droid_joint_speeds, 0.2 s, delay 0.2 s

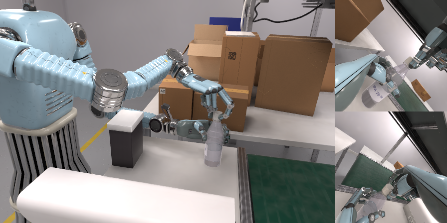R joints 75 6 -56 70 4 -101 84, 649 68 197, 14 -9 -99, 90 -41 16, 24, tips 11 70 128, 27 113 128, 7 108 127, -10 65 58, -22 62 51. L joints 17 7 -10 81 14 -1 85, 654 69 110, 47 -88 0, -88 -47 0, 62, tips 17 -44 129, 25 -122 128, 6 -122 128, -11 -123 123, -27 -119 106. Torso joints 393. Camera 658 -730 542, -20 90 -40, 97 23 2

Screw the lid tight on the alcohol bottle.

[0.00, 0.00, 0.00, 0.00, 0.00, 0.00, 0.00, 0.56, 0.017, 0.007, -0.002, -0.005, -0.030, 0.005, 0.000, -0.015, 0.005, -0.004, 0.007, 0.028, -0.004, 0.002, 0.008, 0.00, 0.00, 0.00, 0.00, 0.00, 0.00, 0.00, 0.57, 0.000, 0.000, 0.000, 0.000, 0.000, 0.000, 0.000, 0.000, 0.000, 0.000, 0.000, 0.000, 0.000, 0.000, 0.000, 0.000]
